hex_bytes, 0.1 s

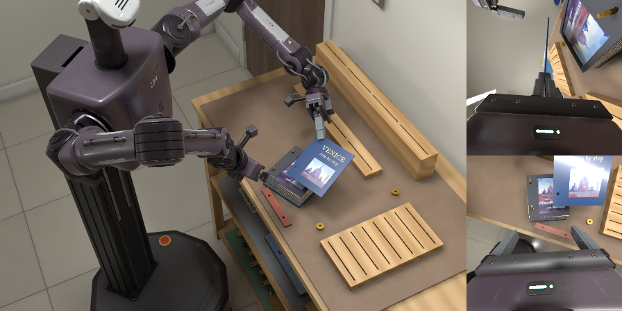R -11 1345 1138, 44 83 35, 72 -9 -68, 110. L 173 1340 1256, 1 23 -97, 33 92 22, 2. Base. Camera 1498, -4 74 67, 100 6 0

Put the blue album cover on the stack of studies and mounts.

8008008008008008000008CD85A7808777CD72FFFF800800800
